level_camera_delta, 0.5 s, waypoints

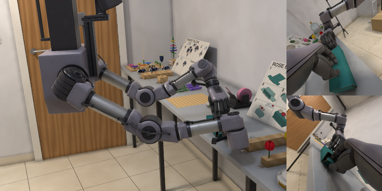R 311 584 1355, 4 71 70, 4 -70 71, 12, tips 15 33 125, 22 61 126, 5 60 125, -12 60 122, -31 61 109. L 304 555 1486, 2 100 -7, -22 8 97, 19, tips 15 -30 124, 22 -64 125, 5 -64 125, -12 -64 121, -32 -65 109. Base. Camera 1419, -2 28 96, 100 6 0

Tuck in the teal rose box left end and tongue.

R498498504499500501498t500501500i500499500m500500500r500499500l500500500 L497511500499500500505t498505502i500500500m500500500r500500500l500501500 B500500500
